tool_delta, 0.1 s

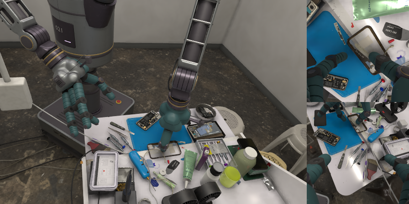R -114 629 618, 73 64 -24, -21 -13 -97, 149, tips 0 -90 232, 37 164 206, 0 87 234, -37 164 207. L 188 759 578, 3 100 -1, -35 1 -94, 58, tips 0 45 232, 37 -161 209, 0 -41 235, -37 -164 207. Camera 789, 11 67 73, 99 -16 0

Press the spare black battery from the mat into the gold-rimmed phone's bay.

R500500500500500500501t500499500i500501500m500500500r500500501 L503502501500500500501t500500501i500496496m500499500r500500500
